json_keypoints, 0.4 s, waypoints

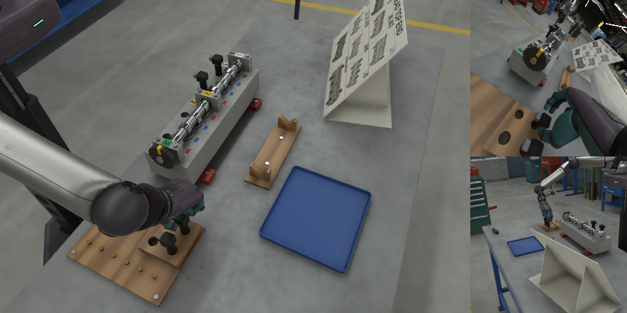R 614 -99 952, 0 0 -100, 0 100 0, 37, tips 15 21 124, 24 72 125, 7 73 125, -10 40 66, -22 39 59. Base. Camera 909 -358 1568, -33 56 -76, 89 45 -5
{"arm": {"points": [614.0, -99.1, 1071.5, 614.4, -127.0, 951.4, 614.1, -70.4, 951.6], "thumb": [15.1, 21.0, 124.2], "index": [23.9, 72.5, 125.2], "middle": [6.6, 72.6, 125.3], "ring": [-9.7, 39.9, 65.8], "little": [-21.7, 39.3, 59.3]}, "base": [0.0, 0.0, 0.000]}

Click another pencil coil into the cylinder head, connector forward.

{"arm": {"points": [614.0, -99.4, 1068.1, 614.4, -122.9, 948.0, 614.1, -75.0, 948.1], "thumb": [15.1, 26.0, 124.2], "index": [23.9, 68.5, 125.2], "middle": [6.6, 67.6, 125.3], "ring": [-9.8, 39.8, 65.8], "little": [-21.4, 39.3, 58.6]}}
